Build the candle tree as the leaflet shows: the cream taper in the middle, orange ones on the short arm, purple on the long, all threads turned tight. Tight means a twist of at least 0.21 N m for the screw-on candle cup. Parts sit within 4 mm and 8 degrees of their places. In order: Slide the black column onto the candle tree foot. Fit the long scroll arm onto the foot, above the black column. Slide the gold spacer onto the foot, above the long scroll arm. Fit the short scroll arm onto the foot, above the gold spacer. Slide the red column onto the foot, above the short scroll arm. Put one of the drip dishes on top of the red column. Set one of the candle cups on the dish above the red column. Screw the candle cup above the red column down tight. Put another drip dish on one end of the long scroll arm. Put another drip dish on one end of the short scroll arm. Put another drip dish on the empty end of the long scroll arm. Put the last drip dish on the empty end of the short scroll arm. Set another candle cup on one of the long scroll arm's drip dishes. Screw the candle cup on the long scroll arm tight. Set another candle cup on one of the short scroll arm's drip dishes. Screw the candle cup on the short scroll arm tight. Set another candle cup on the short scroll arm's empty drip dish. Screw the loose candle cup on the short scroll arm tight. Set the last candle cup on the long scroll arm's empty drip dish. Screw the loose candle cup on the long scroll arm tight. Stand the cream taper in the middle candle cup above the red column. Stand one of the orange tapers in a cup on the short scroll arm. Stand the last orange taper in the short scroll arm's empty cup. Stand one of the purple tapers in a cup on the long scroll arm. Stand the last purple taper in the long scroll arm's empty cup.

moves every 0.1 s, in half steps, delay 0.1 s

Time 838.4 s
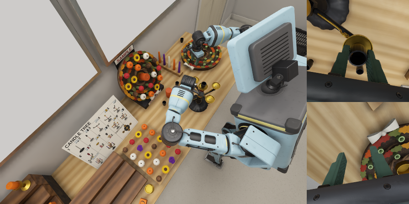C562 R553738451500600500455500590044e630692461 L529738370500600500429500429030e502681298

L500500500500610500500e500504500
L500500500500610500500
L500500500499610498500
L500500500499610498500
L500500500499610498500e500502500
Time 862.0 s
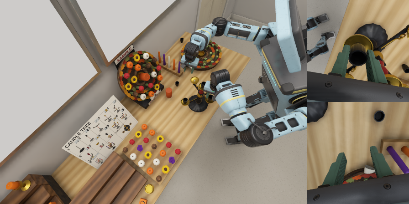C562 R540738429500600500408500540044e592692486 L566724366500600500416500554029e593680294

L500500500500608500500
L500500500499606498500
L500500500499606498500
L500500500499608498500
L500500500499608498500
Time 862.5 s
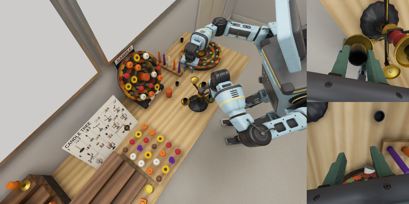C562 R540738429500600500408500540044e592692486 L566724366499600500502500600029e593682294

L500500500500608500500e499502503
L500500500498608501500
L500500500498600501500
L500500500498562501500
L500500500498522501500
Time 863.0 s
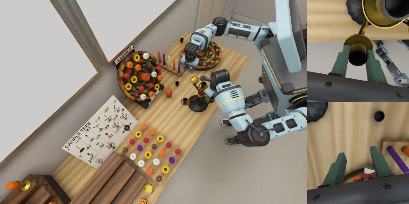C562 R540738429500600500408500540044e592692486 L566724366500600500584500554029e592684294

hold
hold
L500500500498500501514
hold
hold
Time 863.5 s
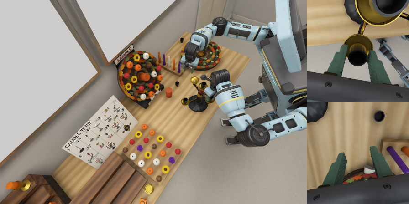C562 R540738429500600500408500540044e592692486 L566724366500600500585500552043e592684294

L500500500500500500500
L500500500500492500500
L500500500500454500500
L500500500500412500500
L500500500500394500500e502486499
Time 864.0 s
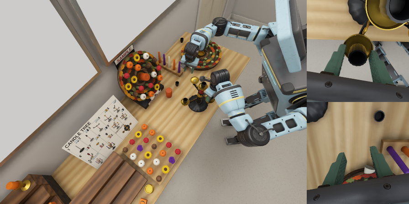C562 R540738429500600500408500540044e592692486 L566724366500600500570500571043e592684294

L500500500500390500500
L499500498501390502500
L500500500501390502500
L500500500500390500500
L500500500500392500500
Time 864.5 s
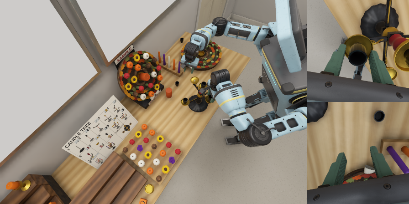C562 R540738429500600500408500540044e592692486 L566724366499600500474500596043e593682294

L500500500500390500500e503486497
L500500500501390502500
L500498500501390502500
L502500499502392499500
L500500500500390500500
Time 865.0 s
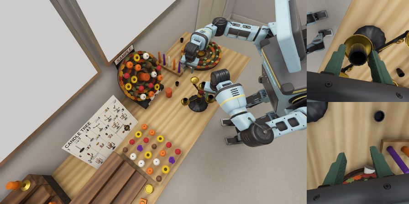C562 R540738429500600500408500540044e592692486 L566724366500600500403500526043e593679294

L500500500500390500500e503484501
L501500502501390502500
L500500500501390502500
L500500500500390500500
L500500500500392500500
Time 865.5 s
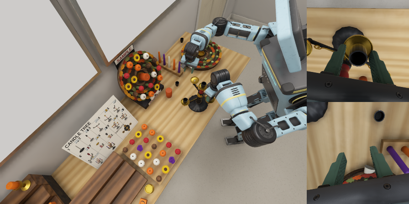C562 R540738429500600500408500540044e592692486 L566724366500600500430500429043e594676293

L500500500500392500500e504480499
L500500500500390500500
L500498500500390500500
L500500500500390500500
L500500500501390502500
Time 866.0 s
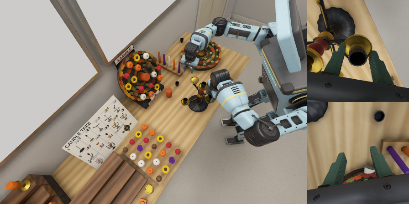C562 R540738429500600500408500540044e592692486 L566724366500600500536500407043e595671294

L500500500500398500500
L500500500500436500500
hold
hold
L500500500500500500460
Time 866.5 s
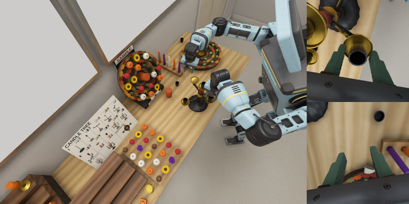C562 R540738429500600500408500540044e592692486 L566724366499600500576501435043e595670294

L500500500500500500460
L500500500500500500462
hold
L500500500500508500500
L500500500500548500500
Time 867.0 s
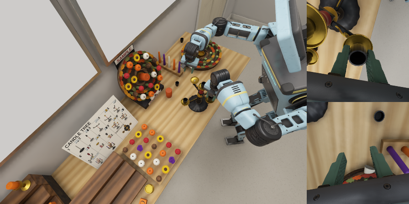C562 R540738429500600500408500540044e592692486 L566724366499600500575501434030e595670294

L500500500499588498500e498506501
L500500500499606498500
L500500500500610500500
L500500500500610500500
L500500500500610500500
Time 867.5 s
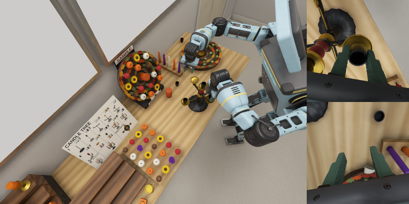C562 R540738429500600500408500540044e592692486 L566724366500600500499500400030e595672293

L500500500500610500500
L500500500500608500500e497508503
L500500500498610501500
L500500500498610501500
L500500500500610500500
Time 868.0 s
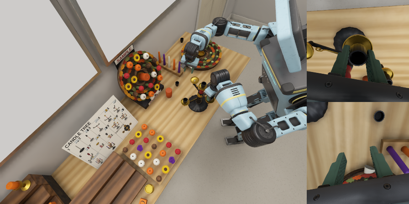C562 R540738429500600500408500540044e592692486 L566724366500600500413500451030e594676293

L500500500500610500500
L500500500500610500500
L500500500500608500500e499502503
L500500500498610501500
L500500500498610501500
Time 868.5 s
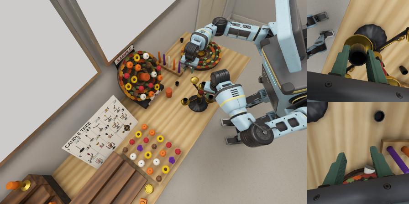C562 R540738429500600500408500540044e592692486 L566724366499600500414499550030e593679293

L500500500499610498500
L500500500499610498500
L500500500499610498500
L500500500500610500500
L500500500498610501500
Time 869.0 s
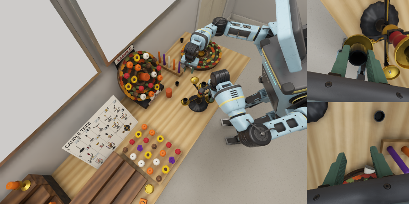C562 R540738429500600500408500540044e593692486 L566724366500600500501500600030e593682294

L500500500498610501500e499500503
L500500500500610500500
L500500500500602500500
L500500500498564501500
L500500500498522501500
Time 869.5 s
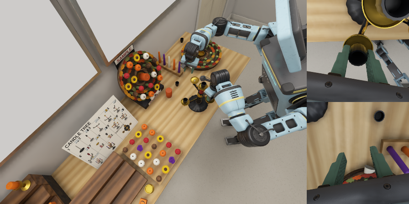C562 R540738429500600500408500540044e592692486 L566724366500600500583500555030e592684294

hold
hold
L500500500500500500513
hold
hold
hold
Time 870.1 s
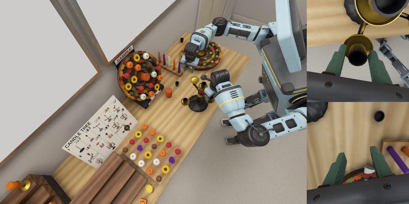C562 R540738429500600500408500540044e592692486 L566724366500600500586500552043e592685294

L500500500500476500500
L500500500500434500500
L500500500500406500500
L500500500500398500500e502486499
L500500500500396500500
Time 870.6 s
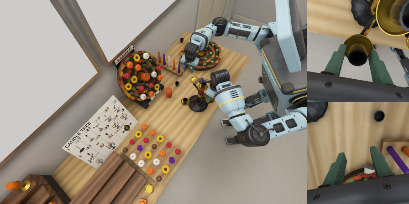C562 R540738429500600500408500540044e592692486 L566724366500600500557500582043e592684294

L500500500500396500500
L500500500500398500500
L500500500500398500500
L500500500500396500500
L500500500501396502500e503486497
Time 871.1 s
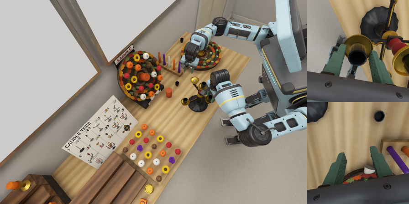C562 R540738429500600500408500540044e593692486 L566724366500600500463500593043e593682294

L500500500501398502500
L500500500500398500500
L500500500500396500500
L500500500500396500500
L500500500500398500500
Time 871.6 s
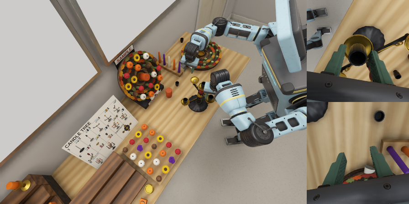C562 R540738429500600500408500540044e592692486 L566724366500600500402500520043e593679294

L500500500501398502500e504482499
L500500500501396502500
L500498500500396500500
L500500500500398500500
L500500500500396500500
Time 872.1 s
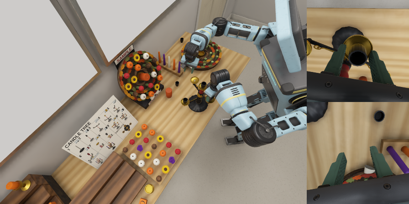C562 R540738429500600500408500540044e592692486 L566724366500600500436500423043e594675294

L502500499500396500500
L500500500501398502500e504482499
L500500500501398502500
L500500500500396500500
L500502500500396500500
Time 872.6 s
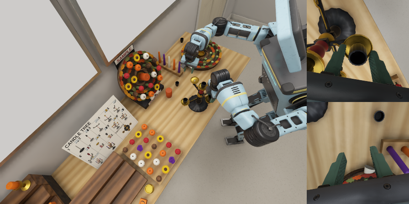C562 R540738429500600500408500540044e592692486 L566724366499600500519500402043e595672293

L500500500500398500500
L500498500500398500500e505480502
L500498500500398500500
L500500500500420500500
L500500500500462500500
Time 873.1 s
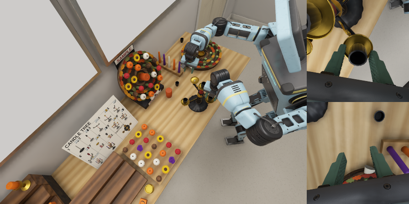C562 R540738429500600500408500540044e592692486 L566724366500600500592500462043e596668294

L500500500500490500500
hold
L500500500500500500460
L500500500500500500460
L500500500500500500460
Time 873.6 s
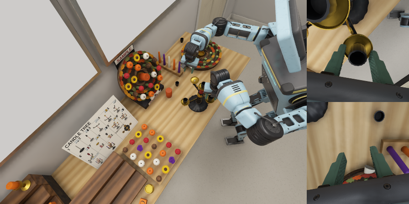C562 R540738429500600500408500540044e592692486 L566724366500600500598500478035e596667294

L500500500500502500470
hold
L500500500500500500500
L500500500500524500500
L500500500500570500500
